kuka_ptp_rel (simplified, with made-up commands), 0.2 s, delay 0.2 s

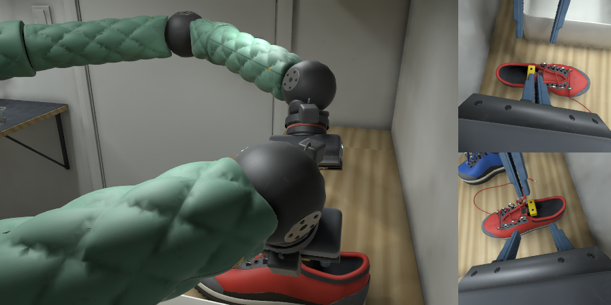R joints 87 48 -86 93 112 -58 -45, 880 -171 144, 14 63 -76, 99 -15 6, 60. L joints 95 26 -97 83 -61 56 -57, 887 -71 145, -2 -60 -80, -97 20 -13, 4. Torso joints 555. Base. Camera 863 -609 467, -15 91 -38, 99 15 -1

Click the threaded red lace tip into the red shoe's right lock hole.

R: PTP_REL {A1 0.36, A2 0.10, A3 0.03, A4 -0.87, A5 0.26, A6 -2.24, A7 -0.49}
L: PTP_REL {A1 4.02, A2 -4.26, A3 -4.97, A4 -1.94, A5 -2.78, A6 5.26, A7 4.95}
L: GRIP(0.4)
